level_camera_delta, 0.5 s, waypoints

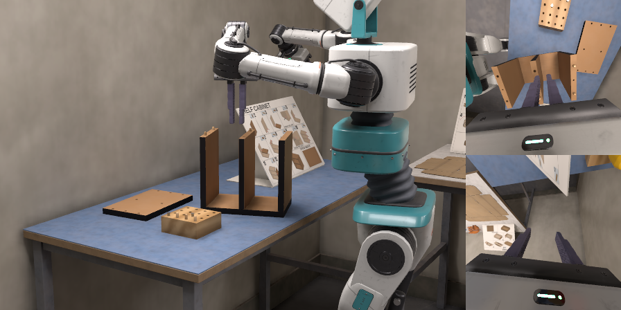R 316 279 2755, 55 71 44, -63 -1 78, 66. L 12 323 2034, 0 100 1, -97 0 22, 18. Base. Camera 605, 0 21 98, 100 0 0

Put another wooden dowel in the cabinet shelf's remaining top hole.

R500500500 L416611356499500500500 B500500500
